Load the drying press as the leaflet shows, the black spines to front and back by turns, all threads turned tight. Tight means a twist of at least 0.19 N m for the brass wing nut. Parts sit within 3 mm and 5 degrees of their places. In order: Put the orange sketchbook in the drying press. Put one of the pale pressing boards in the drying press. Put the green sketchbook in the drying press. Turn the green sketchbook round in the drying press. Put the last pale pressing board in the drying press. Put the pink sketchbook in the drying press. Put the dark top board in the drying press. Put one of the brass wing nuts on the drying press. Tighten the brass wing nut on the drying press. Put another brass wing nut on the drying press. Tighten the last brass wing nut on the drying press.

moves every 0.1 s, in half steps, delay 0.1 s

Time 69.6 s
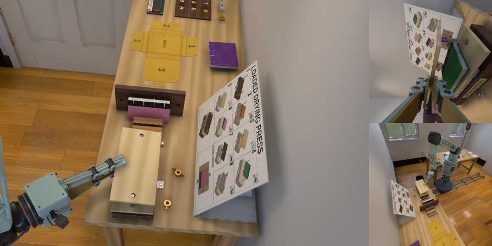C553 R472718374579507561491600500007e419595327

R500500500
hold
hold
R500504500
R500510500501500503500
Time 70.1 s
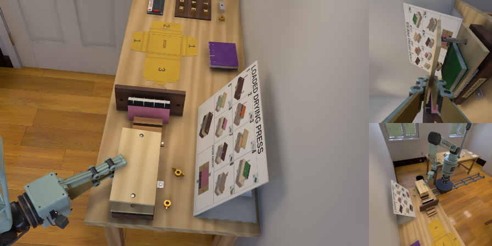C553 R472719374579507561491600500007e420595327

R500518500500500504500
R500524500501500506500
R500520500501500506500
R500512500
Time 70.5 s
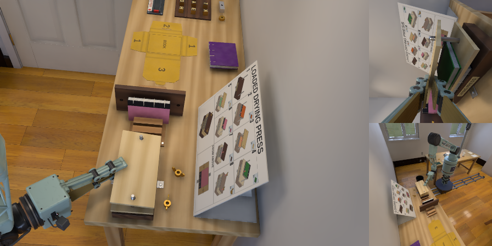C553 R472723374579510561487599501007e420598327

R500504500499500502500
R500502500499500502510
R500500500500500500508
hold
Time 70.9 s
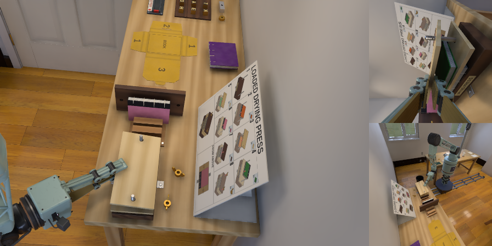C553 R472724374579511561486599501008e420598327

hold
hold
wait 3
R493500500
R485500502
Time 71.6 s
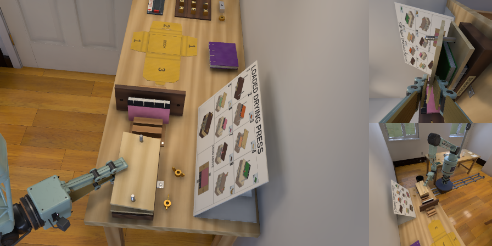C553 R472724374579511561486599501015e420598328

R480504502
R478508501
R478512501
R477512502
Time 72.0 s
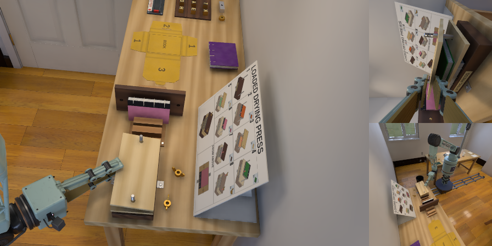C553 R467725374579511561486599501015e421600330

R478512501
R478512501
R477504502499500502500
R475496506493500503500
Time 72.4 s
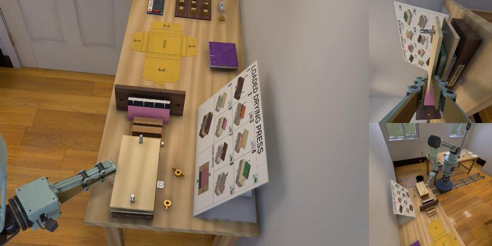C553 R462727375579511561485599500015e421603332

R475486510484502507500
R476480516476504511500
R484476521470506514500
R499478521466510516511
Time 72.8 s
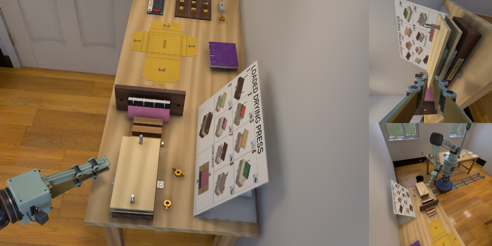C553 R458724377579522558481597489015e411587338

R511478524464514520500
R519478526465516523529
R525476532470520526500
R528476534475522529536
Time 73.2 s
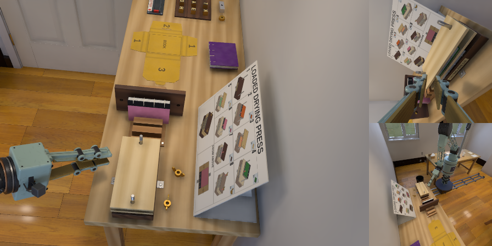C553 R461720382579544543467589469034e391563347

R532474539481524533500
R535474541489524536526
R536476544498522537500
R534478543503520537528
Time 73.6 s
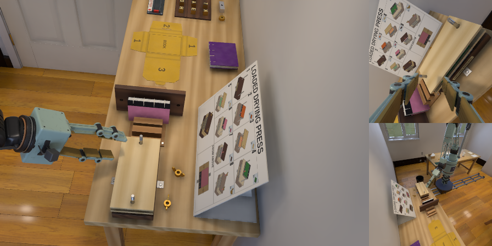C553 R468716391572564526444576468078e376548349

R534482540508518536500
R532486539514516535527
R533490535516514534500
R531492534519512533528
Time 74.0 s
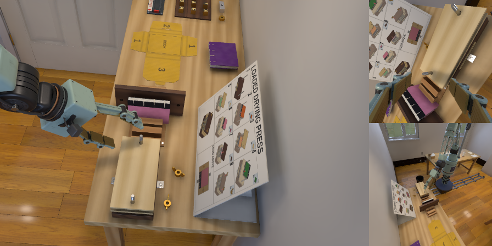C553 R475712399556579522422560482115e375545346

R529492533520508532500
R531492534523506531527
R533488537524504529500
R531492536526504530515
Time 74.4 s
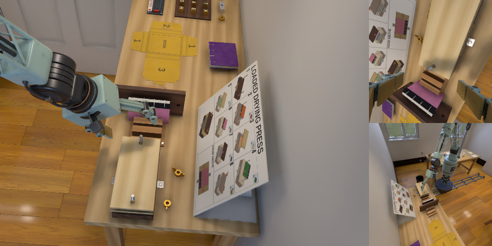C553 R480711406538587532409542496152e382549341

R527498529529502530500
R525502528530502528500
R523504527532500527500
R522508528533498526500
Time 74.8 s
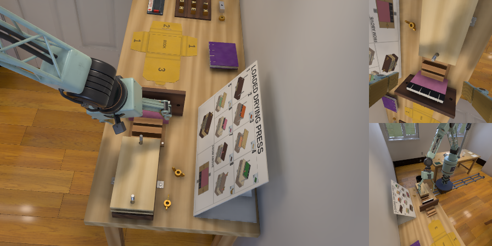C553 R485710413520586546402521504160e392558337

R522514528533498523500
R520518532530496519500
R516522527524496515500
R511520516516498508500
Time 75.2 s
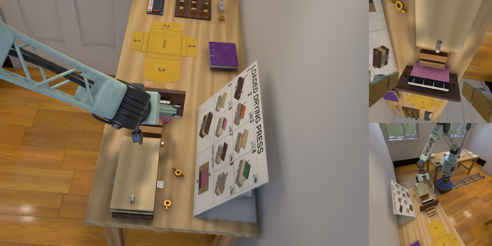C553 R489712420505577563400503505160e403570334

R503512507
R502508501504500500500
hold
hold
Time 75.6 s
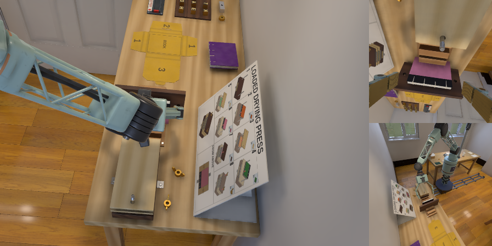C553 R490714422503574567400500504160e405573333

hold
hold
R499502497
R499504497
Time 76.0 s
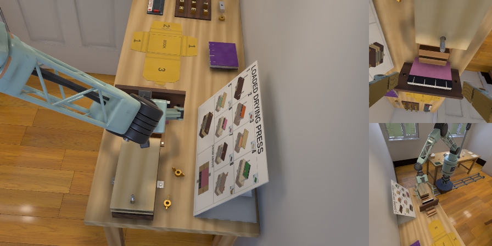C553 R490714422503574567400500504160e406573333

hold
hold
hold
R500506507
R499516516
